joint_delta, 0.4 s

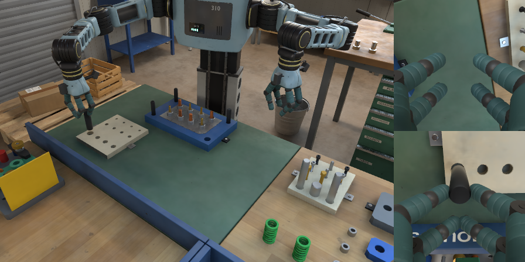R joints 83 34 -80 57 82 -92 -50, 607 -278 992, 0 0 -100, 31 95 0, 16, tips 18 -16 131, 19 17 131, -19 6 128, -19 -6 127. L joints 81 71 -70 102 -91 102 87, 459 358 1067, 0 0 -100, 55 83 0, 27, tips 18 21 131, 19 -22 131, -19 -21 131, -19 21 131. Torso joints 746. Base. Camera 1346 405 1570, -77 -28 -57, -35 94 1

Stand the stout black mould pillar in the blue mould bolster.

R492459504604492483844485t500514494i500478491m500491496r500509495 L500501500500500500500501t500500500i500500500m500500500r500500500 B500500500
